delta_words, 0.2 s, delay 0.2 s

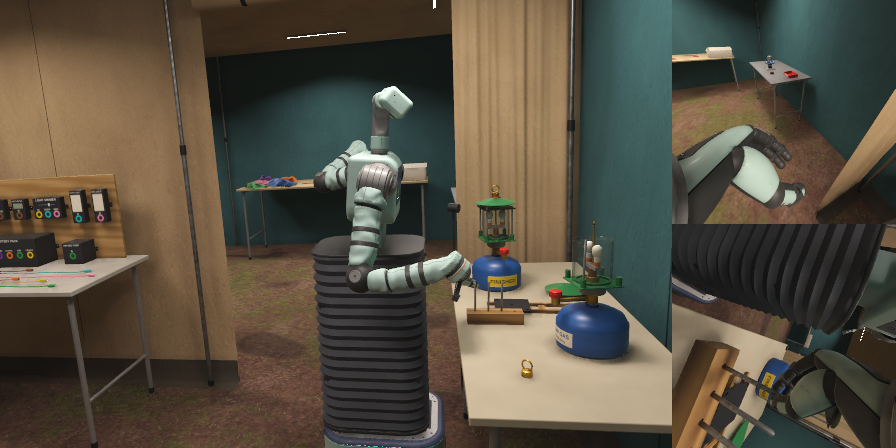R 401 515 1562, 78 53 32, -38 0 92, 2, tips 13 33 104, 18 49 104, 3 47 102. L 236 251 2480, 60 74 -31, -26 -19 -95, 30, tips 13 -18 104, 18 -61 105, 3 -60 105. Base. Camera 638, -1 18 98, 100 7 0

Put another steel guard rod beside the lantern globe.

R right 1 up 27 close 2t500503499i500499499m500499499 L right 0 tipaway 0 open 1t500500500i500500500m500499500 B500500500
